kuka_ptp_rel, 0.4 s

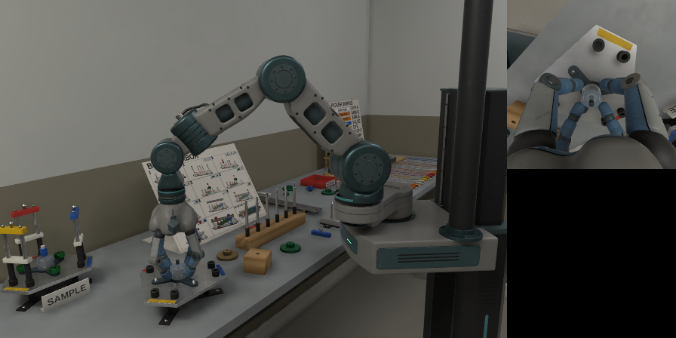R joints -50 44 35 94 0 51 39, 589 173 84, 0 0 -100, 84 -55 0, 45, tips 0 -32 157, 33 0 157, 0 32 157, -32 0 157. Torso joints 589. Base. Camera 401 1010 492, 1 -98 -22, -100 0 -4

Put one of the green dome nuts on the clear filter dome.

PTP_REL {A1 1.26, A2 -0.29, A3 -4.84, A4 -0.65, A5 -0.21, A6 5.94, A7 -1.31}
GRIP(45.8)
